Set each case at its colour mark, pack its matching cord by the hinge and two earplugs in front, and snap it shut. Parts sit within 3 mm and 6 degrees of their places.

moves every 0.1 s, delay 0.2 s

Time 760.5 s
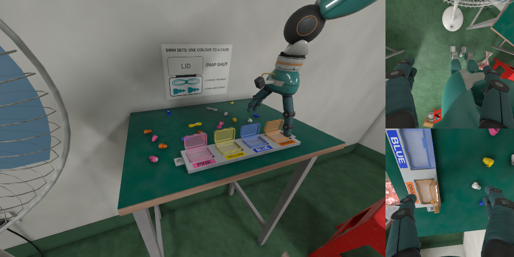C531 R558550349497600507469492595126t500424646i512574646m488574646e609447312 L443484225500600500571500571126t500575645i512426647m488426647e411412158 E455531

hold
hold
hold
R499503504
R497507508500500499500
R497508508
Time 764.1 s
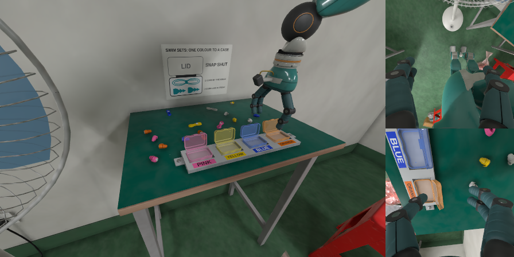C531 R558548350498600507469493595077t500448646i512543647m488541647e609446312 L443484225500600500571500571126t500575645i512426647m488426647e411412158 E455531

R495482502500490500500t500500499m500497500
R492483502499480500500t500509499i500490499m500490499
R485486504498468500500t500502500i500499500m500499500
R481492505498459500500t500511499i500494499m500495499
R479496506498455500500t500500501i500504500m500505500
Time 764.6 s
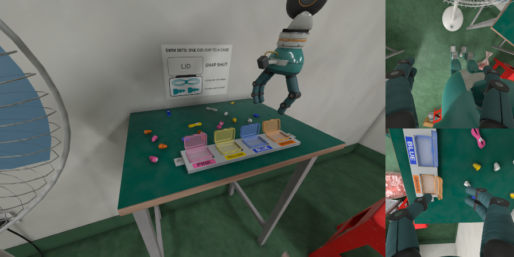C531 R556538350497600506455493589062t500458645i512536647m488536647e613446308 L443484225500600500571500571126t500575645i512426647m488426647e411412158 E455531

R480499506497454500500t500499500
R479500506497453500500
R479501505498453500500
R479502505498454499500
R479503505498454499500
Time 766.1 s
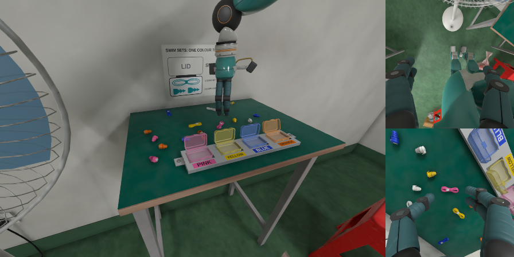C531 R525544357508600495470498405060t500461645i512537646m488538646e578450333 L443484225500600500571500571126t500575645i512426647m488426647e411412158 E455531

hold
R501499500500500500500
hold
R500500500
R500502500
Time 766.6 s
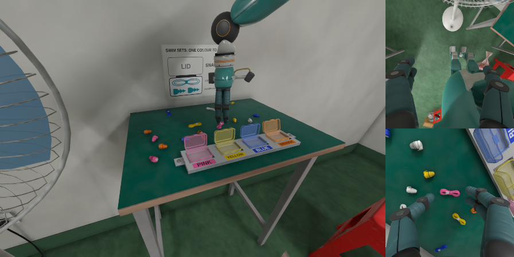C531 R525550358508600495473498404060t500461645i512537646m488538646e576451333 L443484225500600500571500571126t500575645i512426647m488426647e411412158 E455531

R500512499
R501522499e490506504
R501522500
R500515500
R501508500
hold
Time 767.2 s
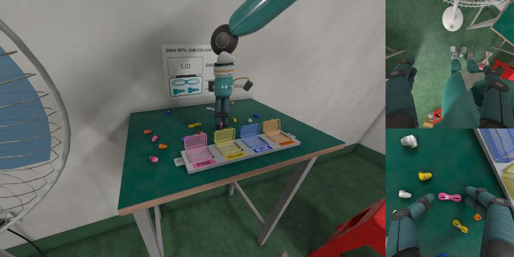C531 R525557357508600495473498404060t500461645i512537646m488538646e573454335 L443484225500600500571500571126t500575645i512426647m488426647e411412158 E455531

R500504500m500500501
hold
Rt500504500i500496500m500496501
R500502500t500505500i500495500m500490500
R500501500
Rt500505500i500495500m500495500
R501501500t500505500i500495500m500495500
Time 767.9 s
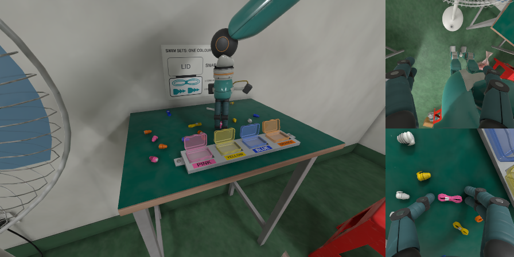C531 R525558358508600495473498404056t500463645i512535646m488537646e573454335 L443484225500600500571500571126t500575645i512426647m488426647e411412159 E455531

Ri500495500
Rt500501500i500499500m500499500
Rt500503500i500499500m500497500
Rt500504499i500498499m500496499
Rt500506499i500497499m500494499
hold
Ri500498500
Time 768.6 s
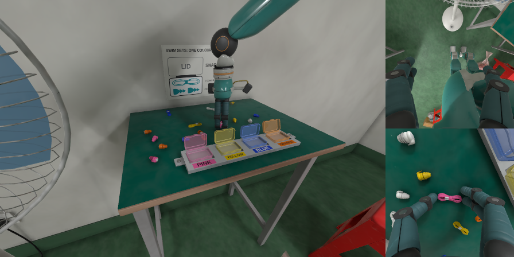C531 R525558358508600496473498404046t500467645i512528646m488532646e573454335 L443484225500600500571500571126t500575645i512426647m488426647e411412158 E455531

Rm500493499
hold
Ri500499500
R501500500
R501494500
R499486499
R496476495500503500500
R493469488500507500500
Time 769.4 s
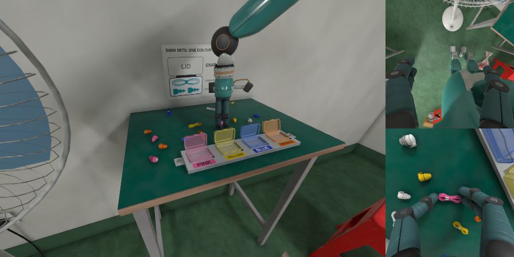C531 R525557357508600495473498404042t500469645i512525646m488531646e574454335 L443484225500600500571500571126t500575645i512426647m488426647e411412158 E455531

R485466476500513500500
R479467464500520500500
R475473457500524500500e495487498
R473479454500526500500e490488500
R472485452500527500500e485491502
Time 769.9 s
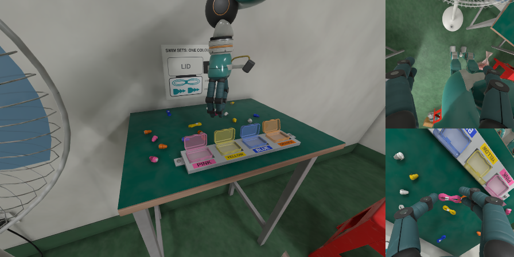C531 R518540345506600494451498413042t500469645i512525646m488531646e578448332 L443484225500600500571500571126t500575645i512426647m488426647e411412158 E455531

R473491452499527500500e481493503
R476507457499524501500
R480522465499519501500t500505499i500499500
R489532479499512500500
R496530493
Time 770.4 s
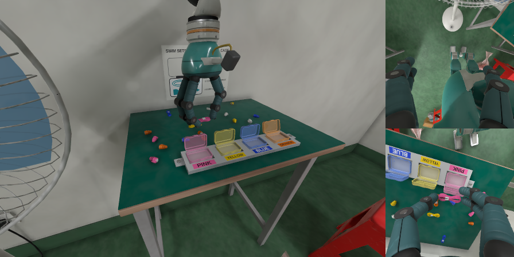C531 R505536323503600492420498441042t500469645i512525646m488530646e569444333 L443484225500600500571500571126t500575645i512426647m488426647e411412158 E455531

R500518499
R500506500
hold
hold
R503509501i500499500m500493499
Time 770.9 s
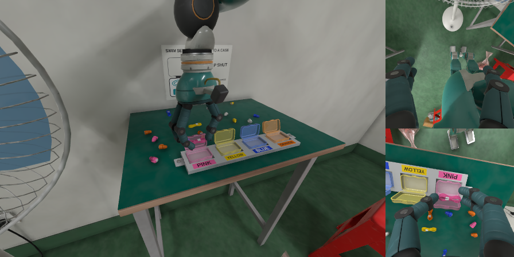C531 R502548317503600491414498450041t500470645i512524646m488530646e562449336 L443484225500600500571500571126t500575645i512426647m488426647e411412158 E455531

R505518502e497506502
R504518501
R501512500
R500505500
R500502500
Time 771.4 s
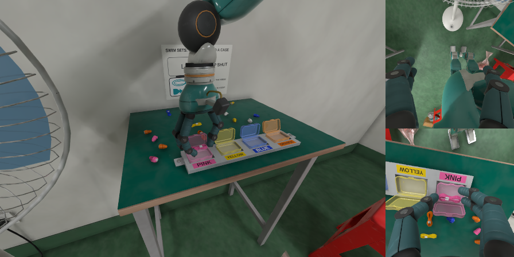C531 R504554318503600491414498449040t500470645i512524646m488530646e560451336 L443484225500600500571500571126t500575645i512426647m488426647e411412158 E455531

hold
hold
Rm500496500
Rt500501500m500499500
Rt500499500i500501500m500501500
Rt500497500i500502500m500502500
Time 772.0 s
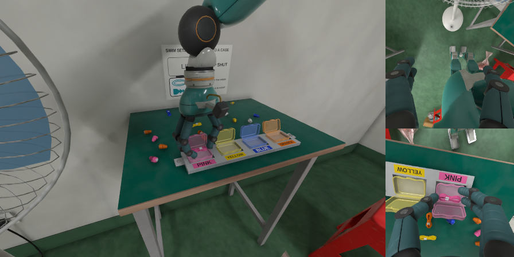C531 R504555318503600491414498449040t500470645i512523646m488530646e560452337 L443484225500600500571500571126t500575645i512426647m488426647e411412158 E455531

Rt500496500i500504500m500503500
Rt500496500i500505500m500504500
Rt500494500i500512501m500506500
hold
hold
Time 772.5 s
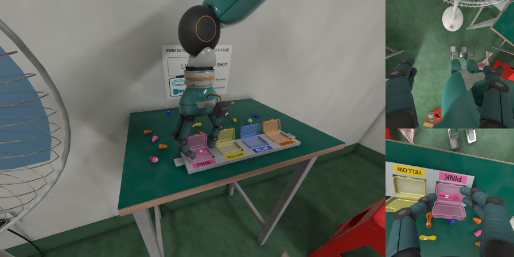C531 R504555318503600491414498449047t500466645i512527646m488533647e560452337 L443484225500600500571500571126t500575645i512426647m488426647e411412158 E455531

Ri500504500
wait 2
R500499500
R500495500
R500489500
R500484500
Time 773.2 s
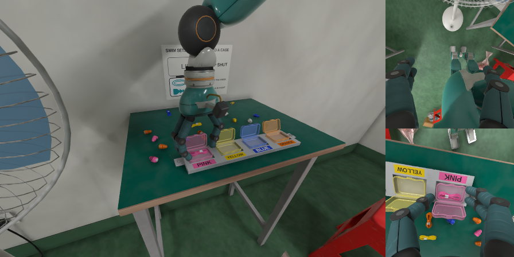C531 R504555318503600491414498449059t500462645i512538647m488538646e560452337 L443484225500600500571500571126t500575645i512426647m488426647e411412158 E455531

R500483500
R500489500
hold
hold
R500492501
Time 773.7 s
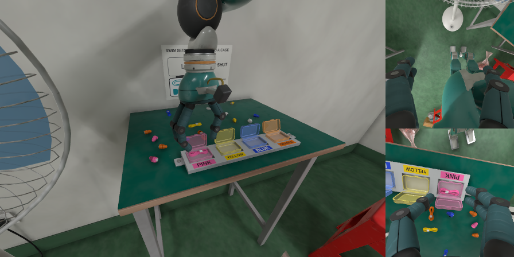C531 R504548318502600491414498449059t500462645i512538647m488538646e563448336 L443484225500600500571500571126t500575645i512426647m488426647e411412158 E455531

R500483502
R500477512500499500500
R500478525500498500500
R500489544500497500500e506496498
R500504558500495500500
